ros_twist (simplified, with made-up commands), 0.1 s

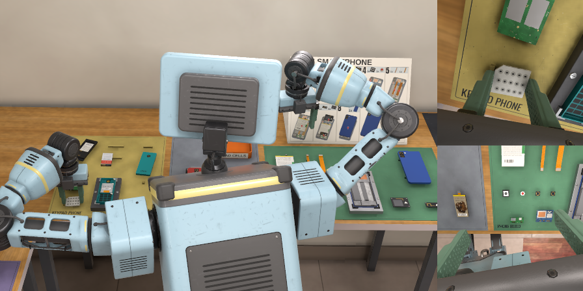R 329 -281 244, 0 0 -100, 0 -100 0, 110. L 398 387 19, 0 0 -100, -13 -99 0, 42. Base. Camera -1095 317 1370, 76 -20 -62, -24 -97 2

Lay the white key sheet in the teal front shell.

right_twist: {linear: {x: 0.000, y: 0.000, z: 0.000}, angular: {x: 0.00, y: 0.00, z: 0.00}}
right_gripper: {position: 0.110}
left_twist: {linear: {x: 0.000, y: -0.007, z: 0.070}, angular: {x: -0.03, y: 0.03, z: -0.35}}
left_gripper: {position: 0.041}
cmd_vel: {linear: {x: 0.000, y: 0.000}, angular: {z: 0.00}}
